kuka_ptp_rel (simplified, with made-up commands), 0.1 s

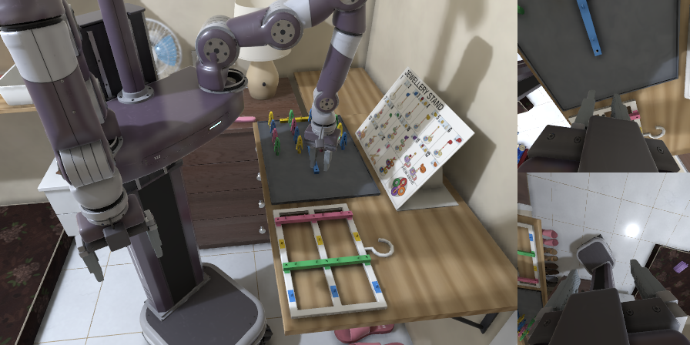R joints 21 20 5 145 1 9 -2, 280 -270 271, 1 0 -100, -34 -94 0, 94. L joints 40 76 -28 144 -2 -13 70, 271 361 103, 1 0 -100, 95 30 0, 32. Torso joints 882. Base. Camera 743 -407 802, -53 56 -63, 74 67 -3

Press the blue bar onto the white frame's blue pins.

L: PTP_REL {A1 3.97, A2 -0.26, A3 -0.02, A4 -0.09, A5 0.04, A6 0.38, A7 -0.04}
